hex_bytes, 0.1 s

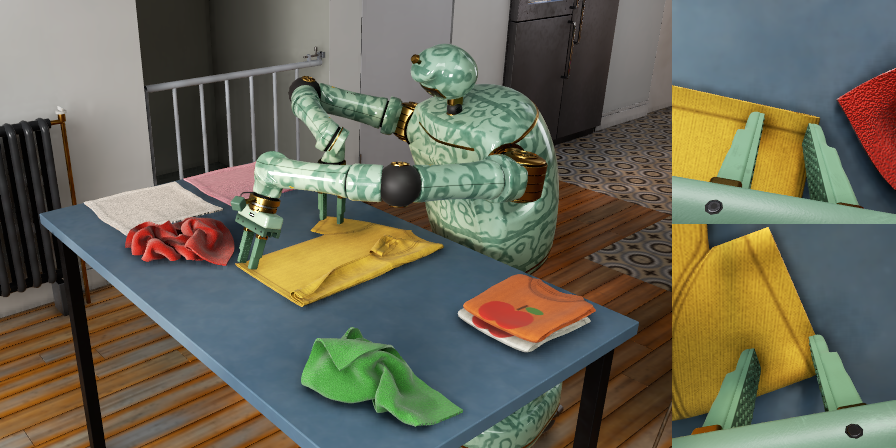R -8 738 1753, 0 100 1, -86 -1 51, 40. L -194 736 1491, -27 94 -22, -64 -1 77, 32. Base. Camera 1553, 0 40 92, 100 0 0

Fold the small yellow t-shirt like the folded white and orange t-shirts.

7FE7DA7FA8127F67E4B9F8007E4803800800800CC2800800800
